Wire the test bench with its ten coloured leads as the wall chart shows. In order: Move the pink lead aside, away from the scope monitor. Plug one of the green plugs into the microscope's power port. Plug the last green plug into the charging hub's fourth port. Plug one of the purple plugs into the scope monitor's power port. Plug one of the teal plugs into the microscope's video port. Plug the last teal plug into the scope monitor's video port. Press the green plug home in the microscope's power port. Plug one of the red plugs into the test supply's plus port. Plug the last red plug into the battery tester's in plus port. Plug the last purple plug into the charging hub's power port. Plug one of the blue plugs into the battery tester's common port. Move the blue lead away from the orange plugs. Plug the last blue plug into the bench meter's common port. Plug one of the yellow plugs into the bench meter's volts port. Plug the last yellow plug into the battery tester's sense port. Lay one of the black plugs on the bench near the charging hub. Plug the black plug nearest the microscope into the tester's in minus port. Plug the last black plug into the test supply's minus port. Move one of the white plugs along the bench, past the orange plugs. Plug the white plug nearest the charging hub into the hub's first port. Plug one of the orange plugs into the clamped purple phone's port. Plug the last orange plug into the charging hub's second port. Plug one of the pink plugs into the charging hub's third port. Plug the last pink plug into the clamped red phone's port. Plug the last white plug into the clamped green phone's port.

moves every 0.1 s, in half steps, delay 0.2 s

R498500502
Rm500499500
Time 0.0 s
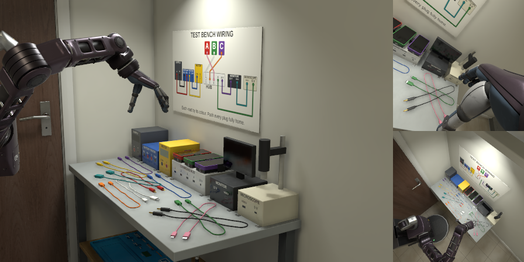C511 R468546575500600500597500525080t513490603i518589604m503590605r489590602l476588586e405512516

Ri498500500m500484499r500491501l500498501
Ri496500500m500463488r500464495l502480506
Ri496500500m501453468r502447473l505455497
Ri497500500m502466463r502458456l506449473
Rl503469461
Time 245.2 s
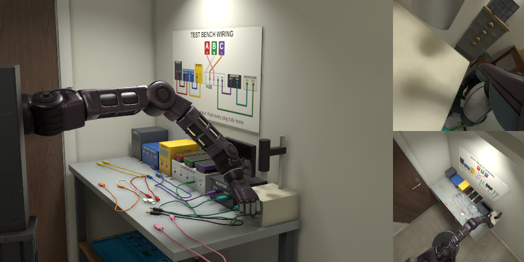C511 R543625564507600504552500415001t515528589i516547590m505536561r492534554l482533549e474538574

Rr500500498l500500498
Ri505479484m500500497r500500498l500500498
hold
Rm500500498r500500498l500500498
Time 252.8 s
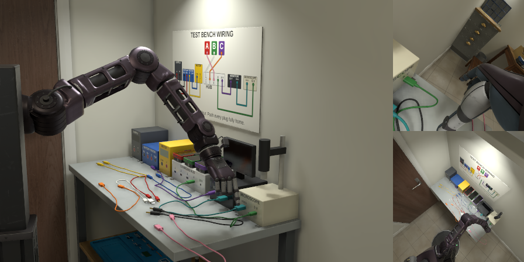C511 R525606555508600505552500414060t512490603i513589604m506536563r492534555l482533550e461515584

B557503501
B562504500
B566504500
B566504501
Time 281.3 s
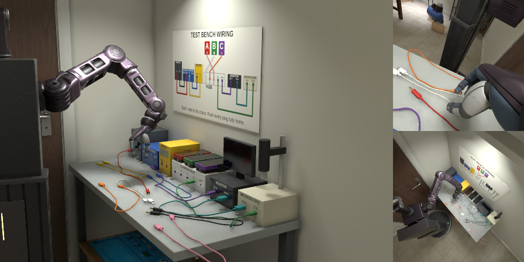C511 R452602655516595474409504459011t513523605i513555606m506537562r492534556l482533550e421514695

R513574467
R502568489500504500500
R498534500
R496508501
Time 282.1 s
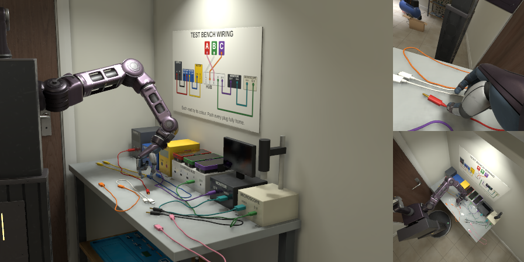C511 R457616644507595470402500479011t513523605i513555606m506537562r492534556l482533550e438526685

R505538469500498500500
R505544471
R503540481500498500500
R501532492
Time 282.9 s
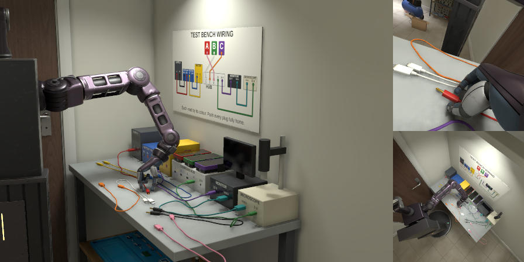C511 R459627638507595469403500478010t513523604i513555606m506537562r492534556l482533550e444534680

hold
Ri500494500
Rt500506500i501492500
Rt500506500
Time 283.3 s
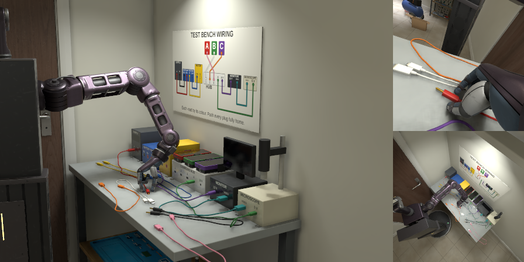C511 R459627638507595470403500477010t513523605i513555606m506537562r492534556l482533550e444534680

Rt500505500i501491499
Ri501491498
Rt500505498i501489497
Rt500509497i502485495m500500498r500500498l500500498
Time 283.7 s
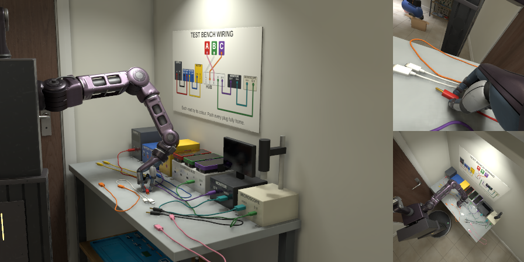C511 R458627638506595469403499478001t513530605i513551607m506537562r492534556l482533550e444534680

Rt501513495i503483493m500500497
Rr500500497l501500498
Ri503483494m500500497l501501498
Rr500500498
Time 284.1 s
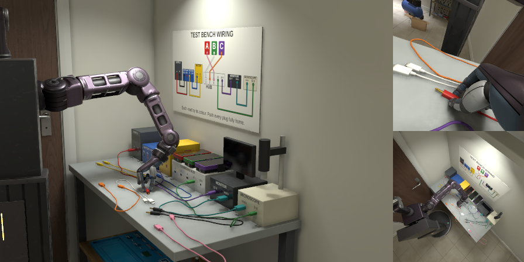C511 R458627638506595470403499478000t513530605i514549607m506537560r492534554l482533548e444534680

hold
Rm500500497r500500498l500500498
R498504500
hold
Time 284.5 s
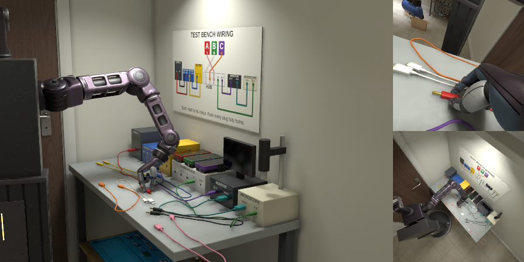C511 R459627638507595470403500478000t513531604i518549607m506537558r492534552l483534546e444534680

R498500500t503514495i499480492m500500498r500500498l500500498
R497486505t503517494i499477490
R496464511t505518493m500501498r500501498l500501499
R495438517t504517494i504481493
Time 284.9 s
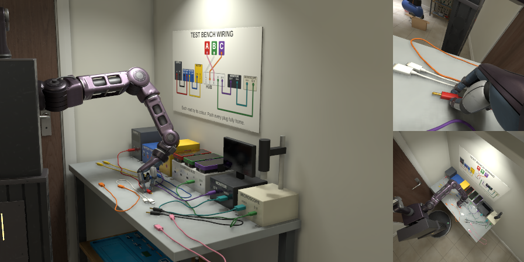C511 R459627638507595470403500478000t512531604i516549607m506537555r492534550l482534544e444534680

R491420520500498500500t502512496i502487495r500501499
R487410531500492500500i502488496l500501499
R483414541500484498500t500514495i502486495r500501499
R478438550500474498500t501516494i503484494
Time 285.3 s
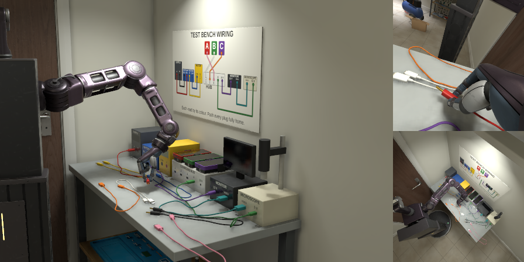C511 R459619641507595470403500477001t515530605i513547606m506538553r492535548l482534543e439527685

R474470553500466498500t501517494i503482493
R474490553500462498500t501515495i503484494r499501499
R474496551500460498500t501513496i501485495
R474498551502460500500t501511496i499487495
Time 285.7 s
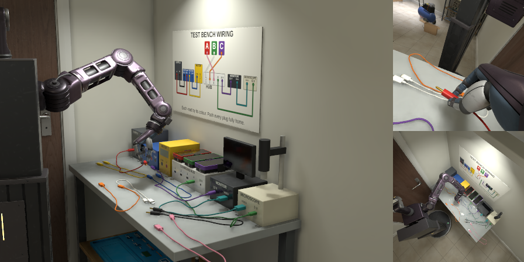C511 R454604651514595472408502461000t515530605i515548607m506538553r492535547l482535542e425517693

R474498551502462500500
R474498551502462498500t501513496i501485495
R474498551502460498500t501512496i501488496e442486520
R474498549504460497500t501511497i502489497
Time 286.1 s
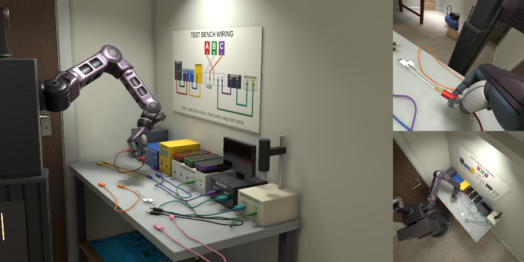C511 R450603662522595478423503437001t514529605i514548606m506538553r491536547l482535542e413514700

R476496549504462497500t501513496i502486495
R476496549502462500500t501514495i503484494
R474498551502460500500t500511497i502488496
R476498549504460499500r500500501l500500501
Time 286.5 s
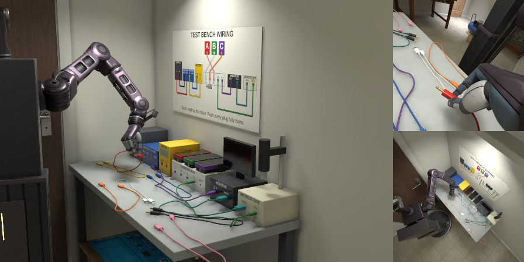C511 R445603671528595486441505420001t514530605i513548607m506538553r491536547l482535542e400511704

R476498549504460499500
R476498549504462499500t500512496i502488496
R476498549504460499500t500511496
R476496549504462499500m500500501
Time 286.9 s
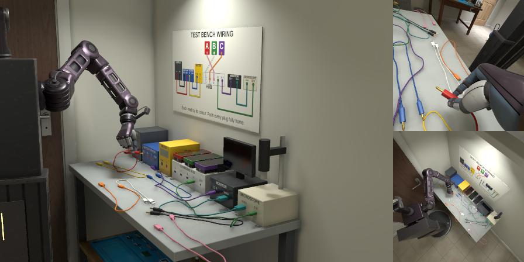C511 R440603683531595497469507405001t514529605i513548607m506538553r491536547l481535543e389509705

R476496549504462499500
R476498551504460499500
R478498550504460499500
R478496548502460500500
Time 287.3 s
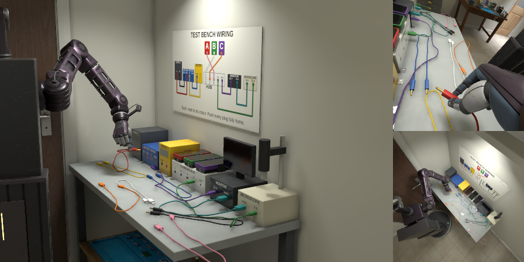C511 R435602694531595508496509401001t514529605i513548607m506538553r491536548l481535543e378509705

R478496548502460502500
R478498548504460501500
R480502548504462501500
R486524551504464499500
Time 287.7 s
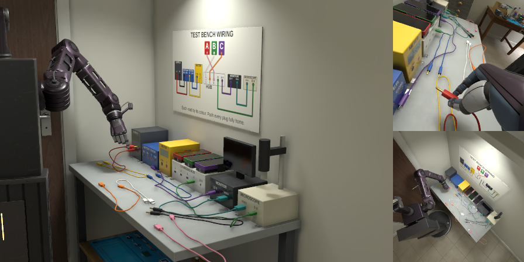C511 R431602705527595518525511404001t514529605i513548607m506538554r491536548l481535543e370508704

R498550549502468500500
R513572538502480502500t500512496
R522576523t500514495i502486495m500500499
R518552509t500516495i503484494r500500499
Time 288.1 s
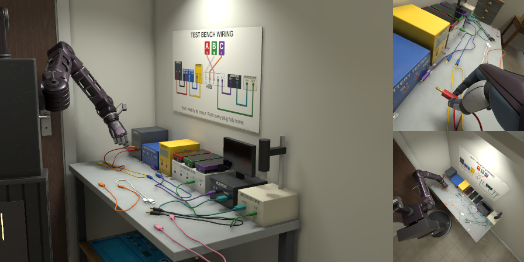C511 R428605715522594526546513412001t514529605i513548607m506538554r491536548l481535543e367512706

Rt500517494i503482493
Rt501515495i503484494
Rt501511497i500488496
hold
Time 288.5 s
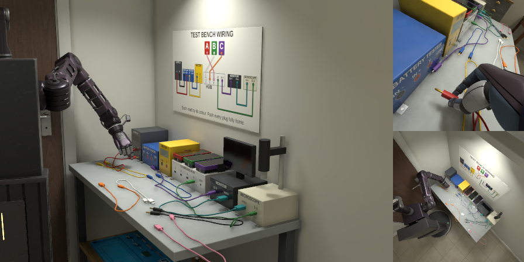C511 R431618720519594527551514415000t513530605i515548607m506538553r491536547l481535543e372521709

Rt504511497
hold
hold
hold
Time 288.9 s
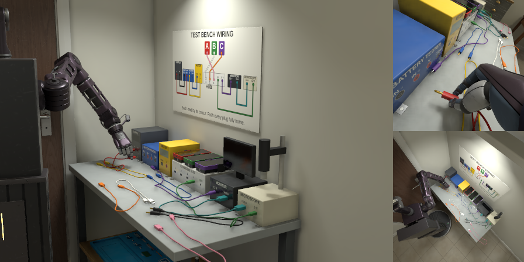C511 R431618719519594527551514415001t512530605i513548607m506538553r491536547l481535543e372521709

hold
R513502506498516500500t500511496i502488496m500500501
R527502514496530503500
R531504517496534503500
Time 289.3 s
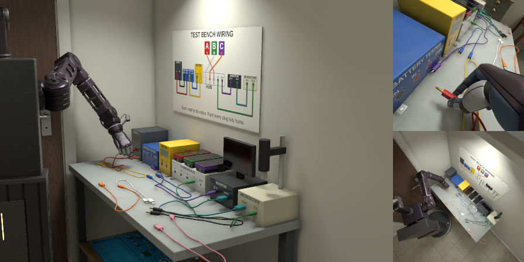C511 R431618719519594527551514415001t514529605i513548607m506538553r491536547l481535543e372521709

R527502514498528502500t500513496i502487496
R515500508500518502500t500515495i502485495m500500499
Rt500513496i502487496
Rt500511496i502488496
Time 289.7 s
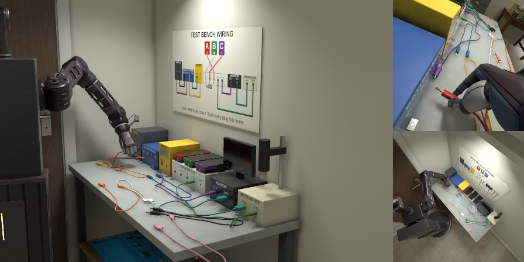C511 R436619722523595521534513407001t514529605i513548607m506538554r491536547l481535543e379525711

hold
Rm500500501
R503500504500496498500
R510498511502488498500
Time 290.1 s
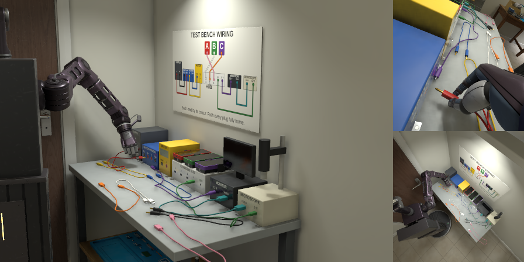C511 R438619723523595520529513405001t513530605i513548607m506538553r491536547l481535543e380526711

R513498514502484498500
R510498511502486500500
R505498505500492500500
hold
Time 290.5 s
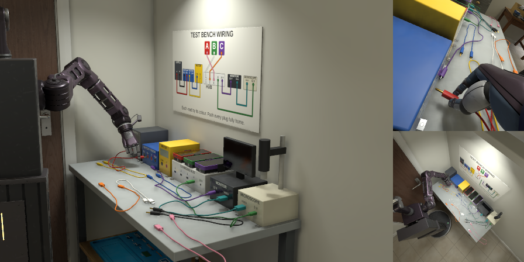C511 R439619725522595522535513407001t513530605i513548607m506538554r491536547l481535543e381526711

R500498498
hold
hold
R502498500i502487496
R504498499502502498500t501512496m500500499
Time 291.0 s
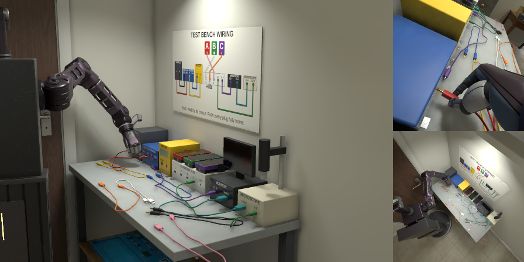C511 R440619726521595523539513409001t513530605i513548607m506538554r491536547l481535543e381526711

R506498499502504498500
R506500501500504500500t502514495i503484494
R509500503500504500500t503516494i503482493
R509500503t504518493i504480492e500510502
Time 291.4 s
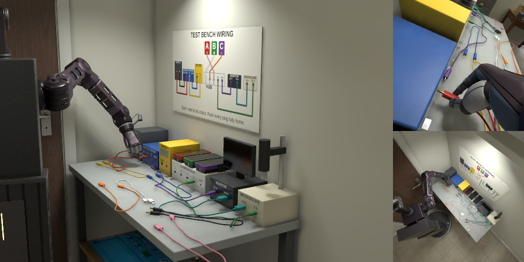C511 R441618726523595523537513408001t512530604i513549607m506538553r491536547l481535543e381527711

R509498503500504500500t504520493i504478491e502510502
R509498503t506521491i505476489e504508501
R509498503502504500500t506522491i505475489e502508502
R507498503e498510502
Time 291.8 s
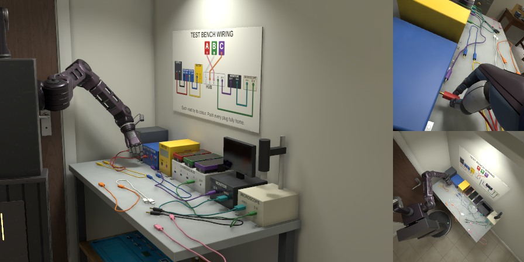C511 R442618726523595522534513407000t511531604i513548607m506538553r491536547l481535543e382528712

R507498503502502498500e501514504
R509500505500502498500e500512502
R509500505500502500500e504508501
hold
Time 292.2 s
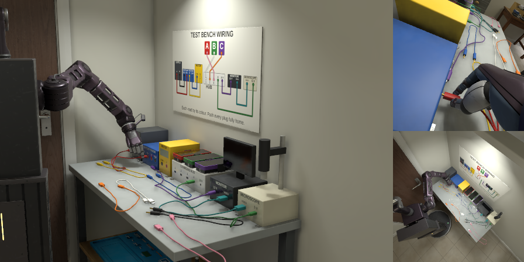C511 R443618726523595522533513406000t510532604i513549607m506538553r491536547l481535543e382530712

hold
Rt509521491
hold
R502498502t510525488i506470485
R500500500t510526488
R500500498t505514495i503484494
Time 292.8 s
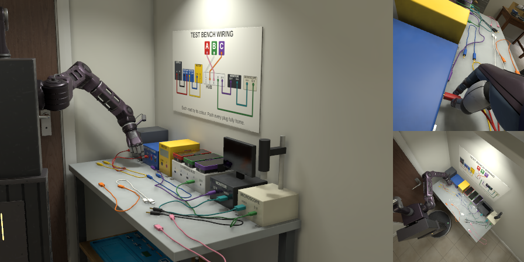C511 R443618726523595521531513406000t509532604i513549607m506538553r491536547l481535543e382530712

Rt499500500i500501500
R500498500t499498500i499503500
Rt500496500i499504500
Rt502492500i499507499m500500502r500500501l500500501
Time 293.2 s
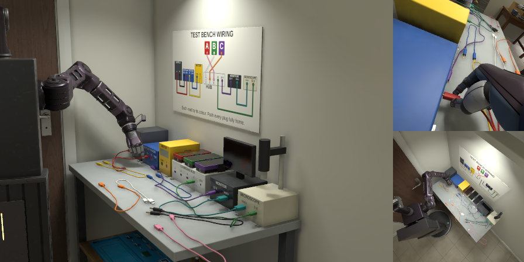C511 R443619726523595521532513406000t510531604i514550607m506538553r491536547l481535543e381530712

Rt503492500i500505499m500499505r500497503l501498503
Rt503497500i500502499m500499504r500498505l500499503
Ri500499499m500499505r500499503l501498504
R497500496500496500500m500500504r500500502
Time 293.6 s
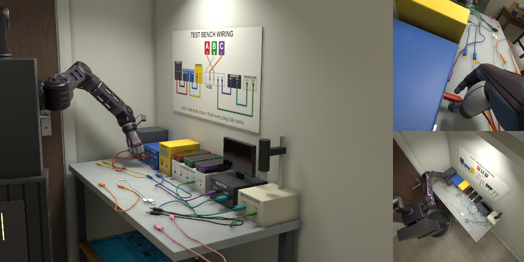C511 R443619727523595521532513406011t511523604i513556606m506537556r491534549l482534545e381530712

R493500493500488498500i500499500m499500504r500500502l501499502
R488500492502482498500i500499500
R486500490502480498500r500500502l500500502
R486502490502480498500m500500501
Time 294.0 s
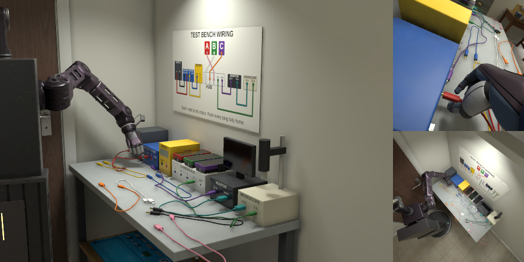C511 R442619726523595522537513408009t512524604i513555605m505537561r491534553l482533548e380530712

R486504490502480498500r500500502
R489502494502484500500
hold
R499498496500498500500
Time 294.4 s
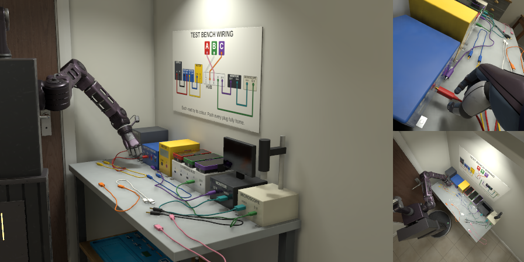C511 R440620725521594526548513413009t512524604i513555605m505537562r491534555l482533550e376528712

hold
Rt500504500i500495500
hold
Rt500504500i500495500
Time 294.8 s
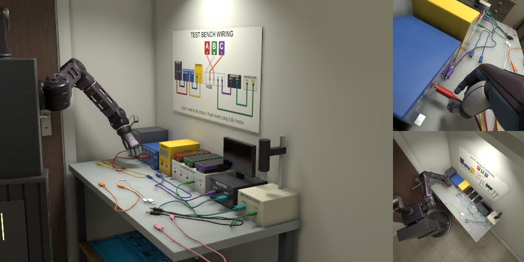C511 R440620724520594527552514415009t512524604i513554605m505537562r491534555l482533550e376527711

Rt500504500i501495500
Rt500504500i501495500
Rt500504500i501494500
Rt500504500i500495499
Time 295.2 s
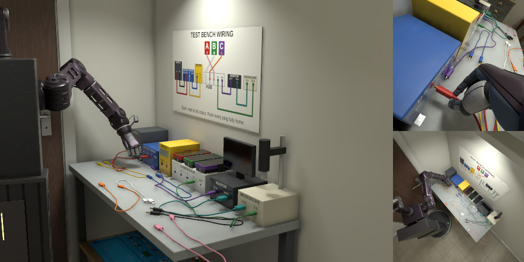C511 R440620724520594527551514415000t513529604i513548606m505537562r491534555l482533550e376527711

Rt500504500i500499499
R500498500t500505500
R503498504500502500500t500505500
R505498503500504500500t500506500i500499500
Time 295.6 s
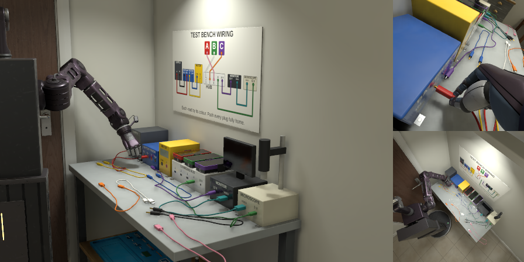C511 R440620724520594527551514415000t512533605i514546606m505537562r491534555l482533550e376527711

R506498501500508500500t501507500i500499500
R509498503502510500500t502508497i501492497
R509498505502510498500t504519493i504479492m500500498r500500498l500500498
R509498507500508498500t505528487i506471486m500500497l501500498
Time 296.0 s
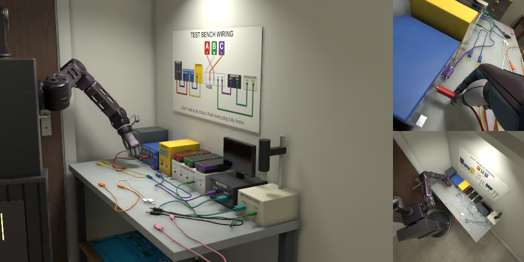C511 R440619725520594526549514414000t511536605i513549606m505537562r491534555l482533550e377528712

R512498508500508500500t506527487i506470485r500500497
R514500510m500500497l501501498
Rr500500498
Rm500500497r500500498l500500498
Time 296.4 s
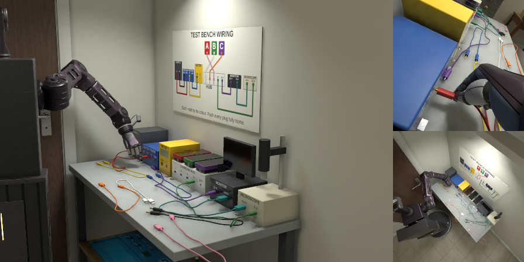C511 R441619725522595524542513410000t510542604i513546606m505537560r491534553l482533548e378529712

Rt506525487r500500498l500500498
Rm500500497r500500498
Rr500501498l500500498
Rr500501498l500501498
R510498509m500500498
R510498511m500500498r500501498
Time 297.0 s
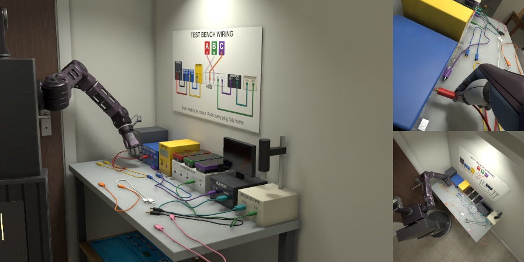C511 R440619725522595524541513410000t510541604i513547606m505538556r492534549l482534544e378529712

R510498512i506470484m500500498l500501499
R510498512m500500498r500501499
R508498513
R510498512
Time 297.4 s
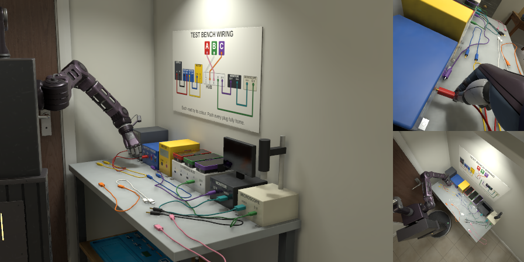C511 R440619725522595524541513410000t510541604i513547606m505538555r492535547l482535543e378529712

hold
R509500507502498498500m500499498
hold
hold
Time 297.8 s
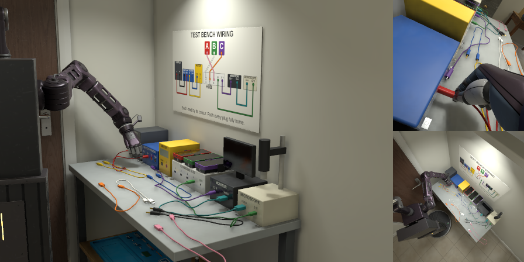C511 R441619726522595524541513410000t510541604i513547606m505539554r492536547l482535543e378529712

R502498502
R500500500500500500500
R500500500t504516493i504479490m500499501r500500501l500500501
Rt502498499i501495497m500499503r500499505l501499503
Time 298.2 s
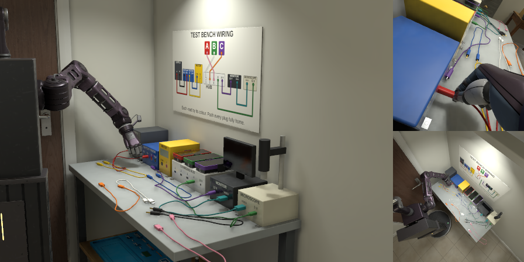C511 R441619726522594524542513410000t511541604i513547606m505538553r492536547l482535543e378529712

Rt502485500i500507499m500499505l501497505
Rt501483500i499509499m500499507r500498505l501498505
Rt501483500i499510500r500498503
Rt501484501i499506500r500499502l500500502
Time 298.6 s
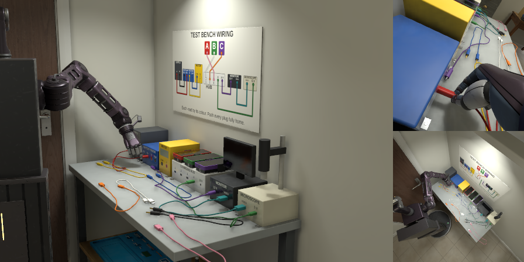C511 R441620726522595524541513410000t512536603i513548605m505537557r492534551l482533547e378529712

R496498499t502493500i500501500m500500502r500500502
Rt500501500m500500501l500500501
hold
Rt500503501r500501501
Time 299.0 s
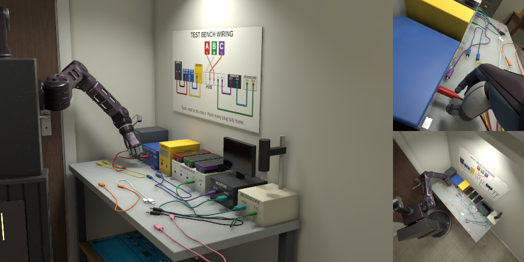C511 R441619726522594524542513410013t513520604i513556605m505536562r492533555l482533549e378529712

hold
R498496498
R495486497t500501500
R493474493500498500500
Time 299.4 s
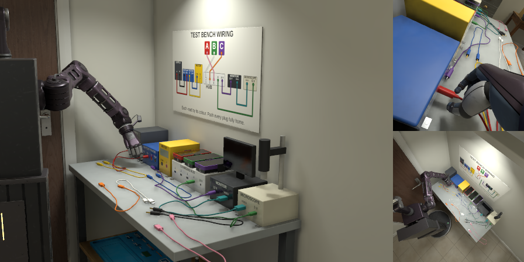C511 R441619726522594524542513410010t513523605i513555605m505536562r492534556l482533550e378529712

R486466490500496500500
R479458485500494500500
R468452477500490500500
R457444471500484500500
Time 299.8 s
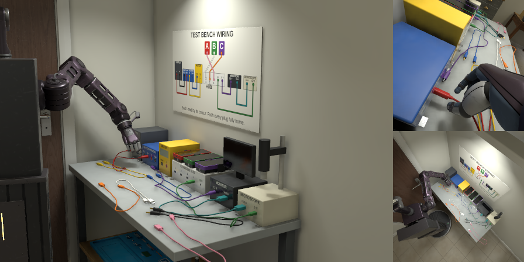C511 R439614725522594525543513411009t513524605i513555605m505536562r492534556l482533550e376525711

R450444470500482500500
R455448471500484498500
R472468480498490498500e478464479
R490488491498496500500e499484492
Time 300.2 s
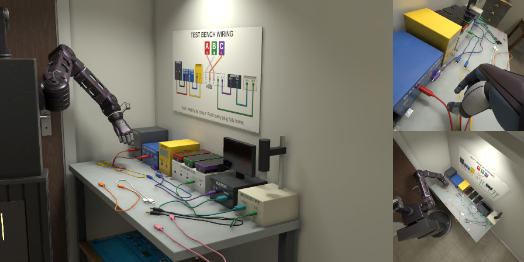C511 R430603720519594527553514416009t513524605i513555605m505536562r492534556l482533550e367513706

hold
hold
hold
hold
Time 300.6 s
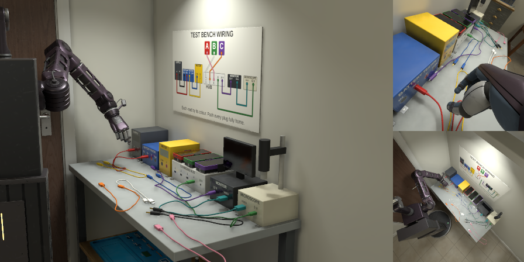C511 R428601718518595527555513418009t513524605i513555605m505536562r492534556l482533550e364509703

R498498498
R496498499
hold
hold
hold
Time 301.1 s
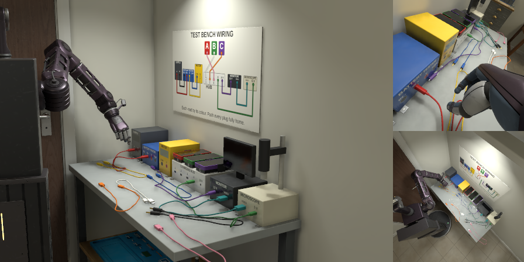C511 R428601718518595527555513418009t513524605i513555605m505536562r492534556l482533550e364509703

hold
R518508485509498494500t500487500i500512500
R538518471518494489500i500513500
R549522463522492486500
